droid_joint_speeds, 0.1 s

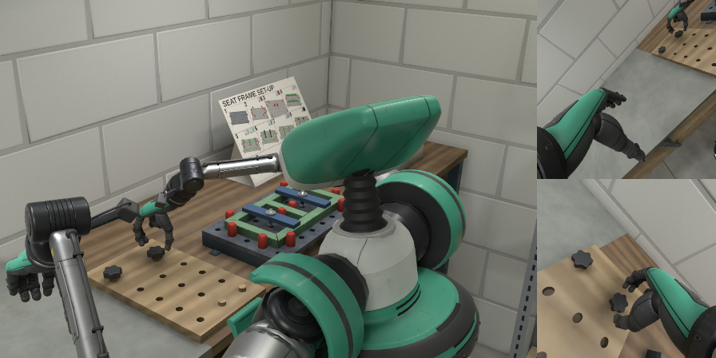R joints 102 31 -95 81 68 -59 44, 659 -83 71, 0 -1 -100, 98 22 0, 54, tips 15 13 124, 24 81 125, 6 82 125, -10 40 66, -22 39 59. L joints 123 104 -72 124 103 -90 10, 359 382 270, 0 0 -100, -97 24 0, 96, tips 15 12 123, 21 -106 124, 4 -106 125, -13 -107 122, -28 -104 102. Torso joints 207. Base. Camera -336 800 804, 55 -74 -40, -80 -60 1

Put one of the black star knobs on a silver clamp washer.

[-0.09, -0.02, -0.02, -0.03, -0.08, 0.07, 0.04, 0.63, 0.000, 0.025, 0.000, 0.000, -0.043, 0.000, 0.000, -0.043, 0.000, 0.000, 0.000, 0.000, 0.000, 0.000, 0.000, 0.00, 0.00, 0.00, 0.00, 0.00, 0.00, 0.00, 0.00, 0.000, 0.000, 0.000, 0.000, 0.000, 0.000, 0.000, 0.000, 0.000, 0.000, 0.000, 0.000, 0.000, 0.000, 0.000, 0.000, 0.000, 0.000, 0.00]
